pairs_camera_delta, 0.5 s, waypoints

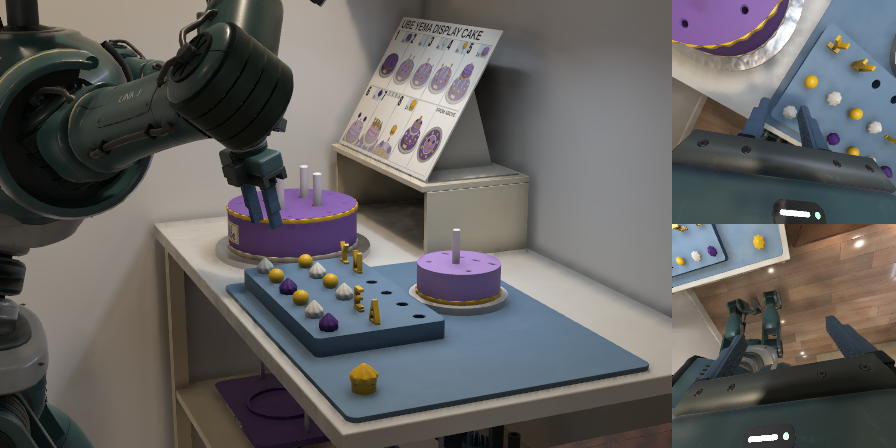R -101 -117 1161, 1 97 25, 36 23 -90, 110. L -116 -10 1753, 20 89 42, 67 19 -72, 41. Base. Camera 557, -1 -97 -26

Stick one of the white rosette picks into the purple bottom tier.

R: position x=+0 y=+0 z=+0 | L: position x=-3 y=+51 z=-19 rotation rx=+0.0 ry=-1.9 rz=-0.5
